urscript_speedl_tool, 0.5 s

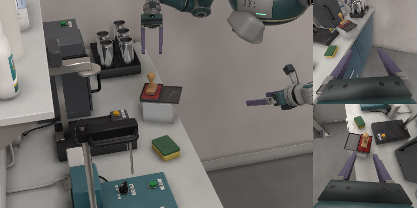R -46 892 1756, -2 75 -66, -100 0 4, 52. L 309 923 1446, -54 50 68, 80 6 59, 80. Camera 2004, -2 54 84, 100 3 0

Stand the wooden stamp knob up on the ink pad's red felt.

halt
